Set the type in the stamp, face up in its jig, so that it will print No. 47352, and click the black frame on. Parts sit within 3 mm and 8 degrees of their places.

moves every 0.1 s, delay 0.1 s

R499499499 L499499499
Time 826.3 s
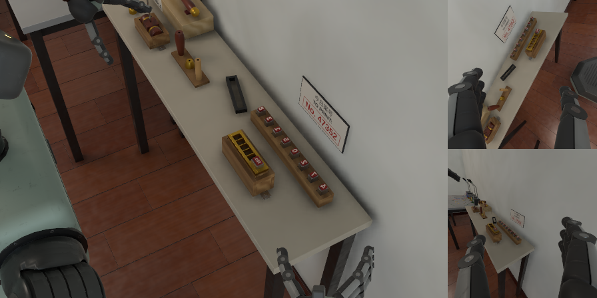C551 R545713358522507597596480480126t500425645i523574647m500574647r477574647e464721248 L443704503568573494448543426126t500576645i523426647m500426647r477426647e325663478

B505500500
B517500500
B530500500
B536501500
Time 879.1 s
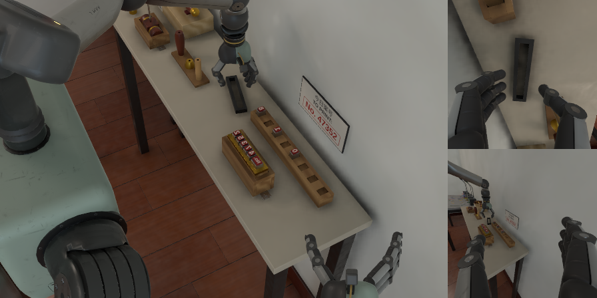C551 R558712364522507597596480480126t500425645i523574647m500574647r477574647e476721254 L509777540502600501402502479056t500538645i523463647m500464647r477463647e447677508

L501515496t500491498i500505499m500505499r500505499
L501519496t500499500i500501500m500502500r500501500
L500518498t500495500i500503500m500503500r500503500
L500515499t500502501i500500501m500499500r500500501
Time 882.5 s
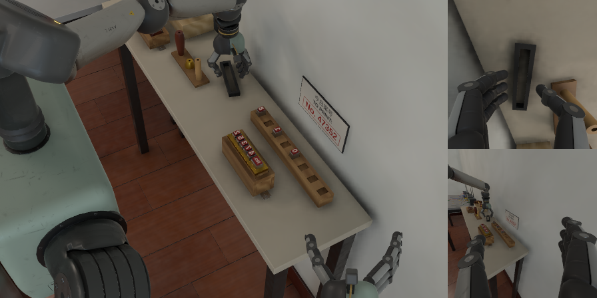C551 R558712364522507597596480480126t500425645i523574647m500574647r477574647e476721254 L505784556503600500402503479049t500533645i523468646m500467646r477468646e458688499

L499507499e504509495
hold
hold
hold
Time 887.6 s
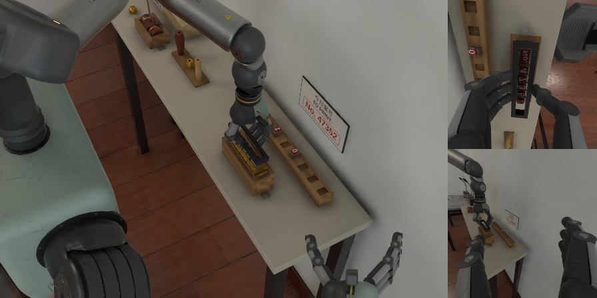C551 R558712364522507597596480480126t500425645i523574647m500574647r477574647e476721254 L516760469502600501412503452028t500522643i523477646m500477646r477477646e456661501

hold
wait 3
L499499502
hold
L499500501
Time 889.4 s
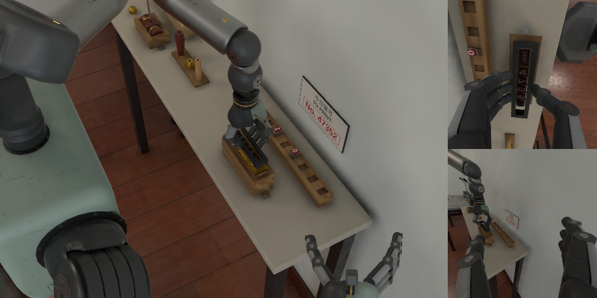C551 R558712364522507597596480480126t500425645i523574647m500574647r477574647e476721254 L516762468505600503412506453028t500522643i523477646m500477646r477477646e455662502

L498505500
L499505500
L499504501
L499504501
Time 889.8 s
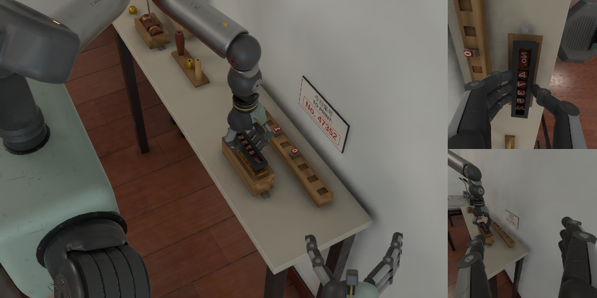C551 R558712364522507597596480480126t500425645i523574647m500574647r477574647e476721254 L516765468506600504412507454028t500522643i523477646m500477646r477477646e455664502

L498507500
L498509500
L498510501
L499508501
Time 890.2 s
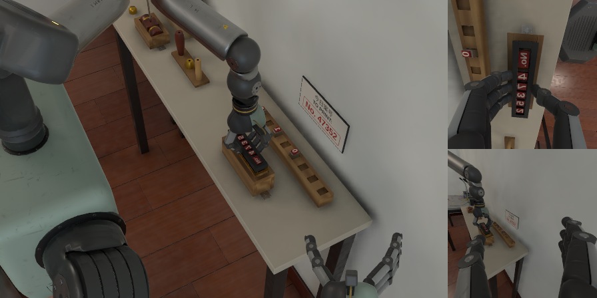C551 R558713364522507597596480480126t500425645i523574647m500574647r477574647e477721254 L516767468506600504412507454028t500523643i523477646m500477646r477477646e456665502

L498505500
L498508500
L498510500t500460477
L498512500t500459475i500525491m500526491r500525491
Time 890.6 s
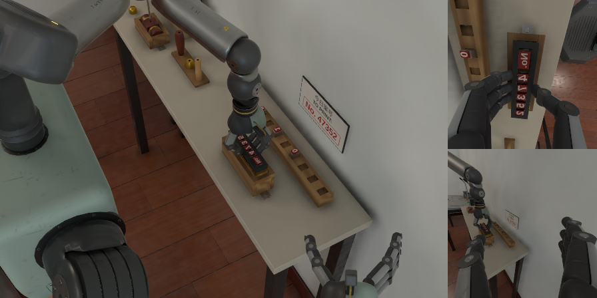C551 R558712364522507597596480480126t500425645i523574647m500574647r477574647e477721254 L516768468506600504412507454028t500522643i523477646m500477646r477477646e456666502

L498514500
L498516500
L498518500
L500501501500500500500
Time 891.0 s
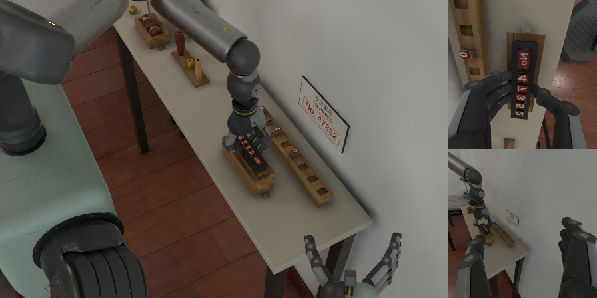C551 R557712364522507597596480480126t500425645i523574647m500574647r477574647e477721255 L516768468507600504412508454028t500522643i523477646m500477646r477477646e456666502

R501500502
hold
L498501500
hold
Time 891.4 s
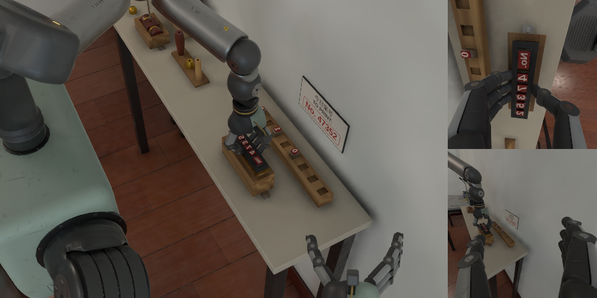C551 R558713364522507597596480480126t500425645i523574647m500574647r477574647e477721254 L516768468507600504412508454028t500522643i523476646m500476647r477476646e456666502

hold
L498499499499500501500
L498496499
L498496500
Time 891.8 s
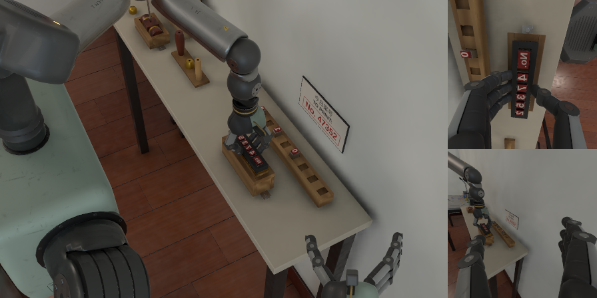C551 R558713364522507597596480480126t500425645i523574647m500574647r477574647e477721254 L516768468506600503412507454028t500522643i523476646m500476647r477476646e456666502

hold
hold
hold
hold
L499499500t500468483i500520493m500521492r500520493
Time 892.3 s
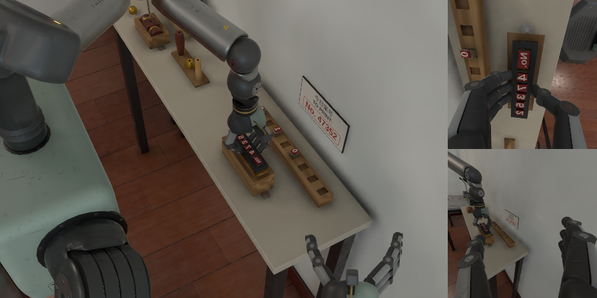C551 R558712364522507597596480480126t500425645i523574647m500574647r477574647e476721254 L516767468506600503412507454028t500522643i523476646m500476647r477476646e455666502

L499500500t500488496i500507498m500507498r500507498
Lt500501500i500499500m500499500r500499500
hold
Li500499500m500499500r500499500
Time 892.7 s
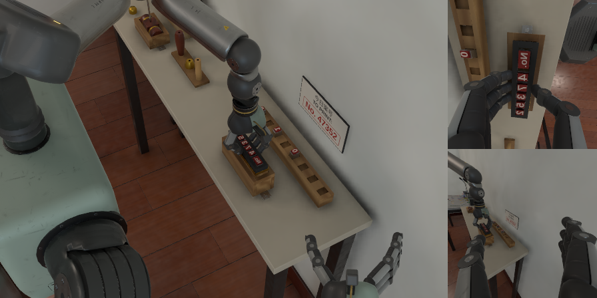C551 R558712364522507597596480480126t500425645i523574647m500574647r477574647e476721254 L516768468506600503412507454031t500524643i523475647m500475647r477475647e455666502

Lt500500499
Lt500502500i500497500m500497500r500497500
L498498500t500507501i500494500m500493500r500493500
L498492500t500513501i500491500m500490500r500491500
L498485500t500515501i500489500m500489500r500489500
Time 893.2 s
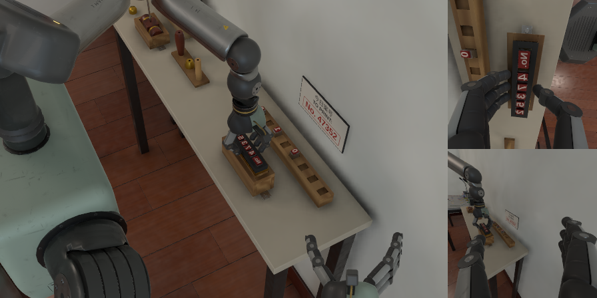C551 R558713364522507597596480480126t500425645i523574647m500574647r477574647e476721254 L516767468506600503412507454041t500528644i523470647m500470647r477470647e455666502

L495474499501501499500t500514501i500488500m500489500r500489500
L490466498501503497500e487479505
L485467496502506494500r500495500
L479470494504509491500
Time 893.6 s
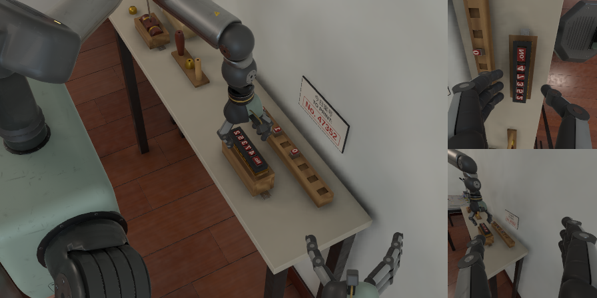C551 R558713364522507597596480480126t500425645i523574647m500574647r477574647e476721254 L514755467510599504410511457066t500543645i523458647m500459647r477459647e452660503

L474475492505510489500
L472478491505510489500
L474482491505510491500
L478485492505508493500
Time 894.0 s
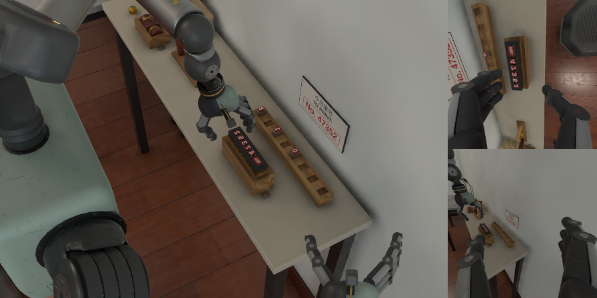C551 R558712364522507597596480480126t500425645i523574647m500574647r477574647e476721254 L502744463528595510408530474069t500544645i523457647m500458647r477457647e437654510

L483488495503505495500
L488492497502503497500
L493496499
hold
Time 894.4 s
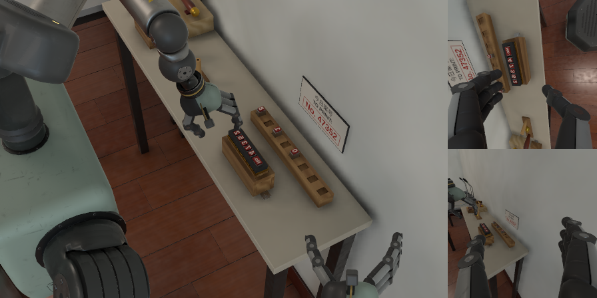C551 R558713364522507597596480480126t500425645i523574647m500574647r477574647e477721254 L497740462534593512409536480069t500544645i523457647m500458647r477457647e433652511

L499500500
hold
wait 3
L498499499
hold
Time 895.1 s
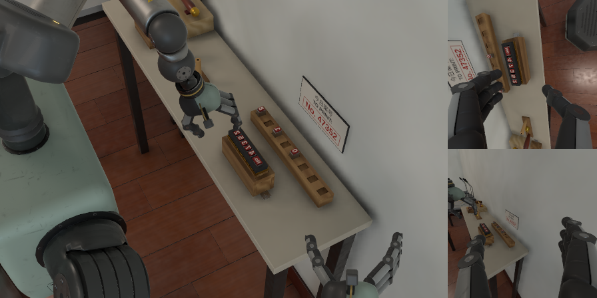C551 R558713364522507597596480480126t500425645i523574647m500574647r477574647e477721254 L497740462534593512409536480069t500544645i523457647m500458647r477457647e433652511

hold
L499500500
hold
hold
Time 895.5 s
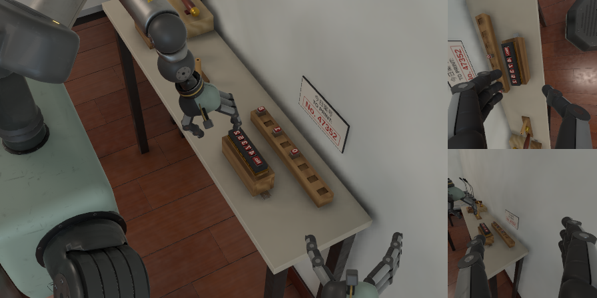C551 R558713364522507597596480480126t500425645i523574647m500574647r477574647e477721254 L496740462534593512409536480069t500544645i523457647m500458647r477457647e434652511

hold
hold
hold
hold
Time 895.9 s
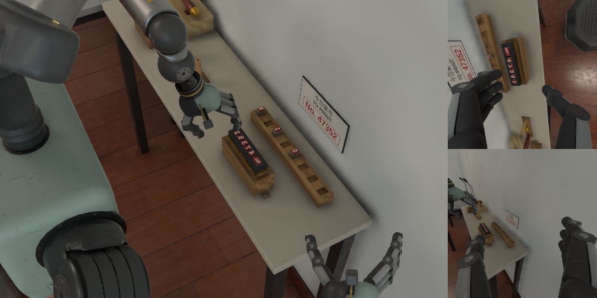C551 R558713364522507597596480480126t500425645i523574647m500574647r477574647e477721254 L497740462534593512409536480069t500544645i523457647m500458647r477457647e434652511

done
